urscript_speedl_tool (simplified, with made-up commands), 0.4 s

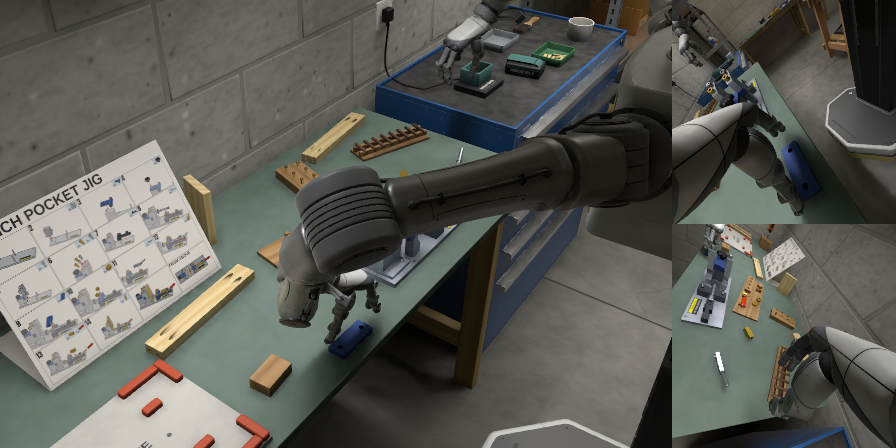R 314 749 1663, 0 100 0, -93 0 -37, 51, tips 13 17 134, 25 85 136, 7 85 135, -11 44 71. L 28 908 937, 1 100 0, -64 0 -77, 103, tips 9 8 133, 25 -111 135, 7 -111 136, -11 -43 71. Base. Camera 1806, 0 59 81, 100 0 0

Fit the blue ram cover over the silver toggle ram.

right: speedl(in_tool([-0.001, 0.000, 0.001, 0.00, 0.00, 0.00]), a=5)
right: rq_move(129)
right: set_thumb([0.000, 0.000, 0.000])
right: set_index([0.000, 0.000, 0.000])
right: set_middle([0.000, 0.000, 0.000])
right: set_ring([0.000, 0.000, 0.000])
left: speedl(in_tool([0.012, 0.013, 0.020, 0.01, -0.01, -0.06]), a=5)
left: rq_move(3)
left: set_thumb([0.000, 0.000, 0.000])
left: set_index([0.000, 0.000, 0.000])
left: set_middle([0.000, 0.000, 0.000])
left: set_ring([0.000, 0.000, 0.000])
set_base([0.000, 0.000, 0.000])
